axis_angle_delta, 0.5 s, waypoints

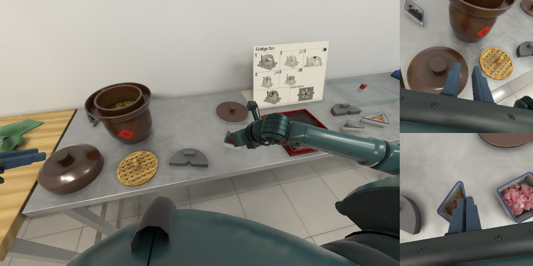R 464 -234 72, 60 14 -79, 23 -97 0, 2. L 422 338 189, 65 -45 -62, -57 -82 0, 21. Base. Camera 108 -17 509, 68 -15 -72, -22 -98 0

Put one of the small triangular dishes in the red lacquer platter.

right position: 0.0 0.0 1.5; rotation: -0.13 -0.74 -0.66 0.1; gripper: 0.0
left position: 0.0 0.0 0.0
base: 0.0 -0.1 0.0
